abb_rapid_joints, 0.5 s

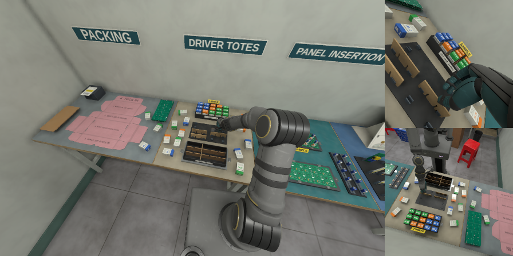R joints 8 34 15 111 64 -4 -71, 547 63 90, 1 2 -100, 99 13 2, 14, tips 13 26 104, 17 53 105, 4 53 105. Torso joints 541. Base. Camera 15 168 753, 62 7 -78, 12 -99 0
MoveAbsJ [8.4,34.4,15.1,110.5,64.5,-4.3,-71.5], vmax, fine, tool0;
g_MoveTo 14.4;
Set_thumb [12.7,26.0,104.4];
Set_index [17.3,53.0,105.1];
Set_middle [3.9,52.8,104.8];
Set_torso [540.6];
Set_base [0.0,0.0,0.0];

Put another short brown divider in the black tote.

MoveAbsJ [-2.6,40.0,5.5,105.7,76.4,-10.0,-69.1], vmax, fine, tool0;
g_MoveTo 14.2;
Set_thumb [13.3,26.3,104.6];
Set_index [17.3,52.9,105.1];
Set_middle [3.9,52.9,104.8];
